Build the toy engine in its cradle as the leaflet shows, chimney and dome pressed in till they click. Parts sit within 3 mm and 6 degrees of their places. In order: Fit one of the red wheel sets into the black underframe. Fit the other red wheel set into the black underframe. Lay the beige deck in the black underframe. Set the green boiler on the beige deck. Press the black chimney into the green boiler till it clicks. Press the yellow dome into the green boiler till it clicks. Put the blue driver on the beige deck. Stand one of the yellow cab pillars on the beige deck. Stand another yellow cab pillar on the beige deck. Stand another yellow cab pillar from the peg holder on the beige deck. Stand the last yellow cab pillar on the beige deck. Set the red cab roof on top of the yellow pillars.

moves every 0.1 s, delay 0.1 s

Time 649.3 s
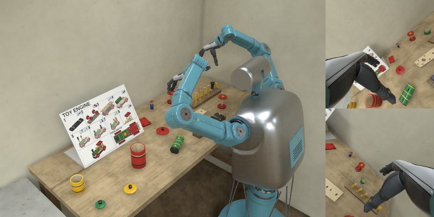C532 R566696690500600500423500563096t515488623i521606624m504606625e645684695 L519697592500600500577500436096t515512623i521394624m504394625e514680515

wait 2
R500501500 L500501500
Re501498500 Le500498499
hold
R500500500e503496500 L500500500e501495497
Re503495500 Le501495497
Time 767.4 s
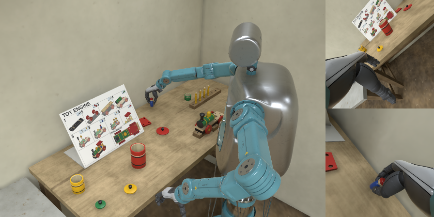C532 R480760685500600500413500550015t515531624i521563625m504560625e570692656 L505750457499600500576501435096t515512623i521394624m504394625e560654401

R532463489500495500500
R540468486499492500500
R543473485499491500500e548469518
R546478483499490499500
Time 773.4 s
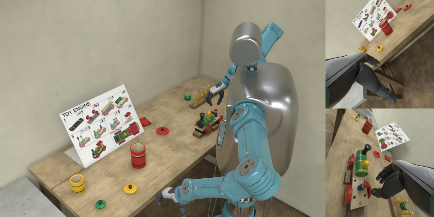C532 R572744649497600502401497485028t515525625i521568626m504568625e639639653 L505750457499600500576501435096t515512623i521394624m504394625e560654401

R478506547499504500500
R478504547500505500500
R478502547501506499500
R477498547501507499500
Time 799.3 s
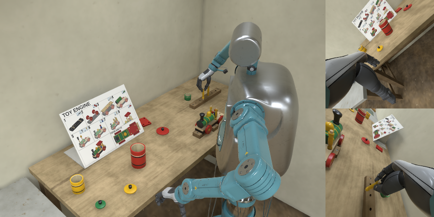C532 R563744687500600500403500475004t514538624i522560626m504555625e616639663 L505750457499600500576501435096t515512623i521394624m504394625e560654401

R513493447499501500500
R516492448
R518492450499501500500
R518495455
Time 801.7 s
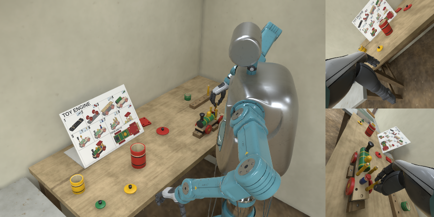C532 R577747651493600500403493478004t514538624i522560626m504555625e639640653 L505750457499600500576501435096t515512623i521394624m504394625e560654401

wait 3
Rt500499500i499498500
Rt500501500i500499500
Rt500499500i500501500m500501500
Rt500499500i500502500m500502500
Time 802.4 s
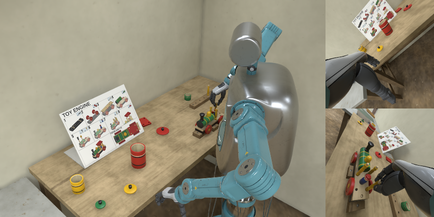C532 R577747651493600500403493478006t514537624i522561626m504555625e639640653 L505750457499600500576501435096t515512623i521394624m504394625e560654401

Rt500498500i500503500m500503500
Rt500497500i500503500m500504500
Rt501495500i500504500m500507500
Rt501495500i499501500m500506500
hold
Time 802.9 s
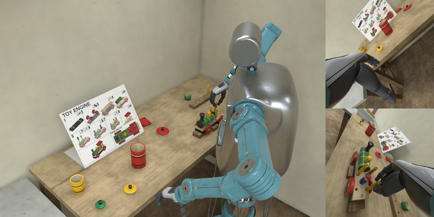C532 R577747651493600500403493478014t514533624i522564626m504560625e639640653 L505750457499600500576501435096t515512623i521394624m504394625e560654401

hold
hold
hold
R500493500t500496500i500503499m500504500
R500485501
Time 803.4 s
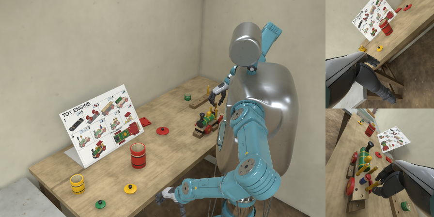C532 R577747651493600499403493478019t515530624i521564626m504564625e639639653 L505750457499600500576501435096t515512623i521394624m504394625e560654401

R500477504e500479491
R500476510e496478492
R499490526500503500500e491490501
R497507542500507499500
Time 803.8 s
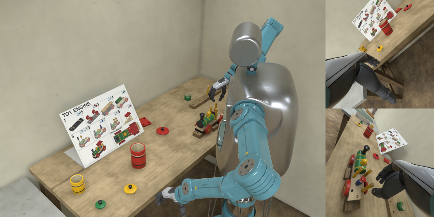C532 R577738654493600500403493478026t514526624i521567625m504568625e637632651 L505750457499600500576501435096t515512623i521394624m504394625e560654401

R496516550499510499500
R497515552500512499500
R498512552501513499500
R498508552501514498500
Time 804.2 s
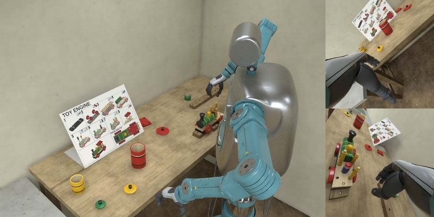C532 R575743672494600499401494491026t514526624i521567625m504568625e632637656 L505750457499600500576501435096t515512623i521394624m504394625e560654401

R497505553500514498500
R498502554500514498500
R498499554500514498500
R498496552501514498500
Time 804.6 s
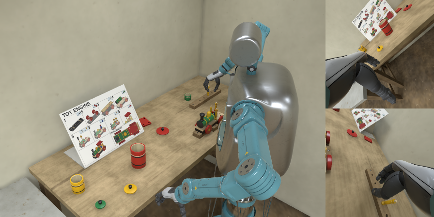C532 R574746697497600500401497513026t514526624i521567625m504568625e623643662 L505750457500600500576501435096t515512623i521394624m504394625e560654401

R498495547501514498500
R499495540500513499500
R499499527500509499500
R500503514501505499500
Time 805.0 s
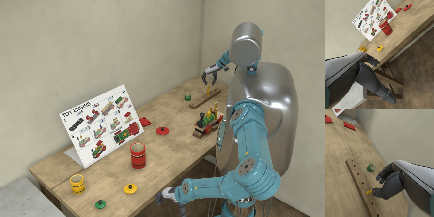C532 R574744716499600499405500532026t514526624i521567625m504568625e617647665 L505750457500600500576501435096t515512623i521394624m504394625e560654401

R500504506501502500500
R500503502
R500502500
hold
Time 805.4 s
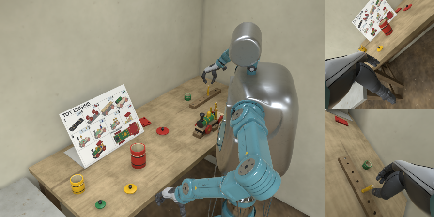C532 R574745718500600500406500535026t514526624i521567625m504568625e617649665 L505750457499600500576501435096t515512623i521394624m504394625e560654401

hold
hold
hold
R499506500
R498511500
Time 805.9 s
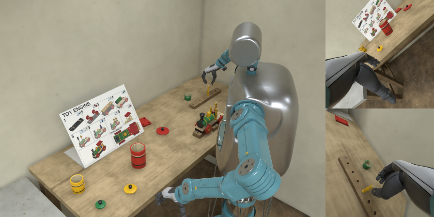C532 R574746718500600500406500535026t514526624i521567625m504568625e617650665 L505750457499600500576501435096t515512623i521394624m504394625e560654401

R498515500
R500514500
R500512500
R500508500
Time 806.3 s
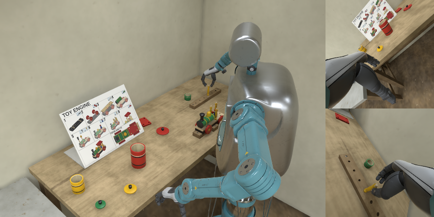C532 R573751718500600500406500534026t514526624i521567625m504568625e616653666 L505750457499600500576501435096t515512623i521394624m504394625e560654401

R500505500
R500503500
hold
hold
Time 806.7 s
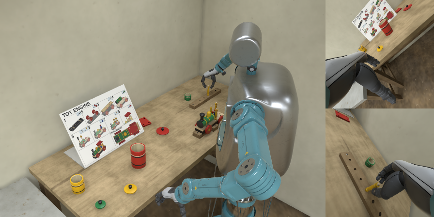C532 R573754718500600500406500534026t514526624i521567625m504568625e616656666 L505750457499600500576501435096t515512623i521394624m504394625e560654401

hold
Rt501509500i500493500m500492501
hold
Rt501507500i500493500m500491500
Ri500494500m500492499
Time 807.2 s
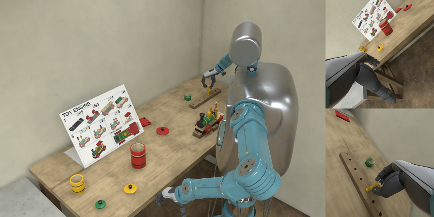C532 R573754718500600500406500535015t515532624i521562625m504562626e616656666 L505750457499600500576501435096t515512623i521394624m504394625e560654401

Ri500496500m500495499
Ri500496500
Rt500502500i499496500
Rt500504500i499495500
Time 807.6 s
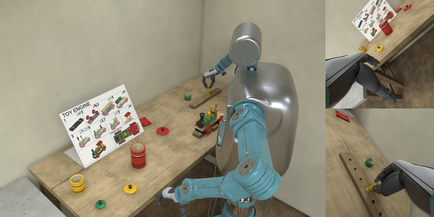C532 R573754718500600500406500535008t515534625i521557626m504555625e616656666 L505750457499600500576501435096t515512623i521394624m504394625e560654401

Rt500505499
Rt501507499i499496498
Rt501508498i500501500
hold
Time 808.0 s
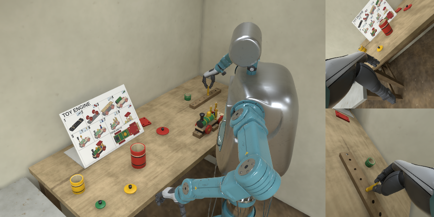C532 R573754718500600500406500535006t515535625i520557626m504555625e616656666 L505750457499600500576501435096t515512623i521394624m504394625e560654401

R500499501
R500493501
R501485499500499500500
R507479491500497500500
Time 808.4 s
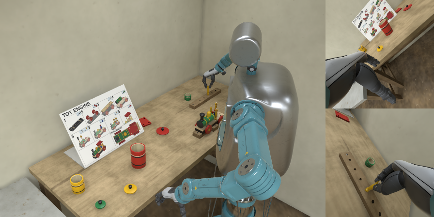C532 R573752718500600500406500534006t515537624i521560627m504556626e616653666 L505750457499600500576501435096t515512623i521394624m504394625e560654401

R513477482500493500500
R518481470500488500500
R521487460500484500500e520475487
R522491454499482500500
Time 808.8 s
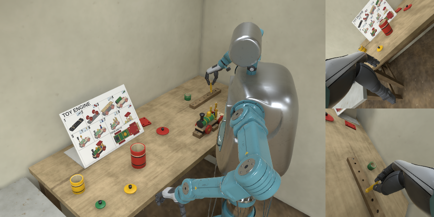C532 R579743709500600501402500522006t515537624i521560627m504556626e622641662 L505750457499600500576501435096t515512623i521394624m504394625e560654401

R520493451499481500500
R516495450499482500500
R512495449499482500500
R509495449499481500500
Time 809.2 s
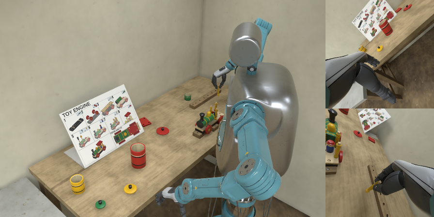C532 R587740689499600501400499496006t515537624i521560627m504556626e629633656 L505750457499600500576501435096t515512623i521394624m504394625e560654401

R506495449499481500500
R502496448500481499500
R498496448500482499500
R493496448499483500500
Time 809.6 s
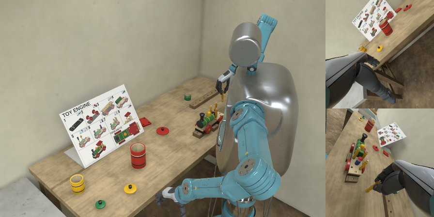C532 R589738667500600501405500470006t515537624i521560627m504556626e632627651 L505750457499600500576501435096t515512623i521394624m504394625e560654401

R489498450499485500500
R486504458499490500500
R486509467499495500500
R490512481
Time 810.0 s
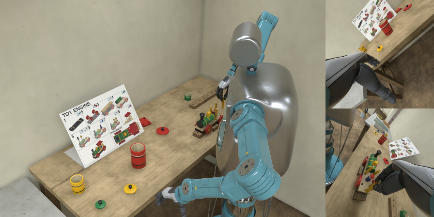C532 R584739647500600500412500453006t515537624i521560627m504556626e631627652 L505750457499600500576501435096t515512623i521394624m504394625e560654401

R495512492
R498509498
R500505500
hold
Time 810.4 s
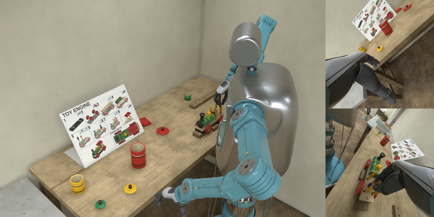C532 R582743644500600500412500452006t515537624i521560627m504556626e631630654 L505750457499600500576501435096t515512623i521394624m504394625e560654401

hold
hold
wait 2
R502501501498500503500
R504502502496500505500
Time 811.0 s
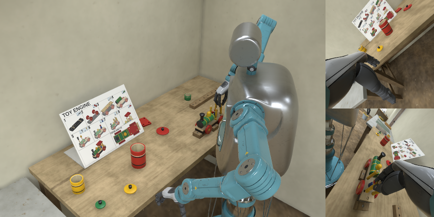C532 R583743644498600499412498452006t515537624i521560627m504556626e632631654 L505750457500600500576501435096t515512623i521394624m504394625e560654401

R505504502495500506500
R504504502495499506500
R502506501
R501508501499500501500
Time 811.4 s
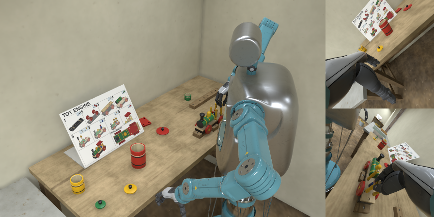C532 R584745644491599493413488452006t515537624i521560627m504556626e634634654 L505750457499600500576501435096t515512623i521394624m504394625e560654401

R501507500
R500505500
hold
hold
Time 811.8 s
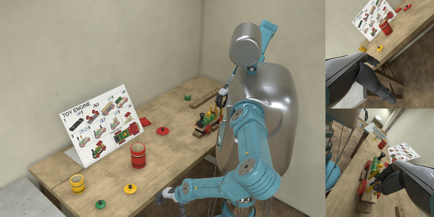C532 R584747644490599492413488453006t515537624i521560627m504556626e634637655 L505750457499600500576501435096t515512623i521394624m504394625e560654401

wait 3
Rt500499500i500499500
Rt500501500i500499500m500499500
Rt500499500i500501500m500501500
Rt500499500i500502500m500502500
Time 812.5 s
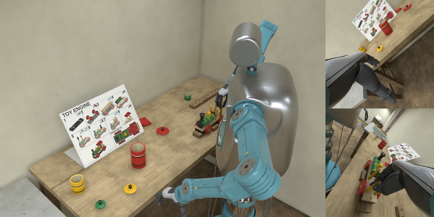C532 R584747644491599492413488452007t515536625i521561627m504556626e634637655 L505750457499600500576501435096t515512623i521394624m504394625e560654401

Rt500498500i500503500m500503500
Rt500497500i500503500m500504500
Rt500494500i500505499m500507500
Ri500503499
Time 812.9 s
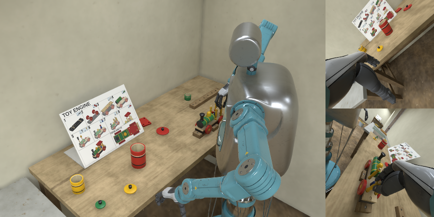C532 R584747644491599492413488453015t515533625i521564627m504561626e634637655 L505750457499600500576501435096t515512623i521394624m504394625e560654401

Ri500501499
Ri500499499
hold
Ri500499500
Ri500499500
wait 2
R500495500
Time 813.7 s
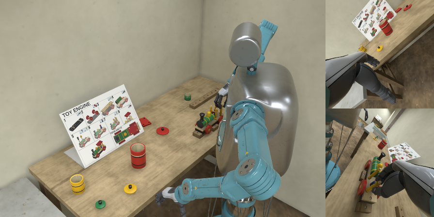C532 R584747644491599492413488452020t515530625i521564626m504564626e634637655 L505750457499600500576501435096t515512623i521394624m504394625e560654401

R500489500
R500484500
R500484500e504487492
R500487500
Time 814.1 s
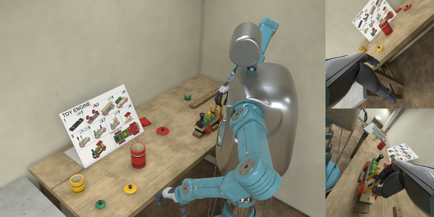C532 R584742645491599493413488453020t515530625i521564626m504564626e634634654 L505750457499600500576501435096t515512623i521394624m504394625e560654401

R500491500
R500495500
R500497500
R500498500
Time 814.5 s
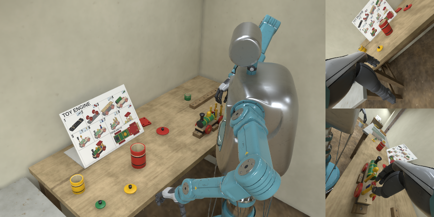C532 R584739644491599492413488452020t515530625i521564626m504564626e635630651 L505750457499600500576501435096t515512623i521394624m504394625e560654401

hold
hold
hold
R497498504500503500500t500495500i500505500m501504500
R493497509500506500500t500489500i500511500m501510500
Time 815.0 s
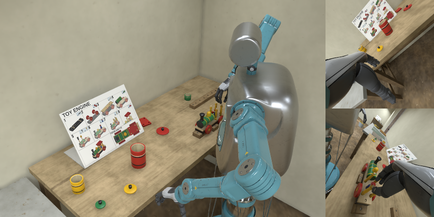C532 R584739645491599492413488453020t515529625i521564626m504565626e635630651 L505750457499600500576501435096t515512623i521394624m504394625e560654401

R485501516500510499500t500485500i500515500m500515500
R478507520500514499500t500483500i500517500m500516500
R471512522501517499500t500482500i500517500m500517500
R466514522501518499500t500482500i500517500m500517500
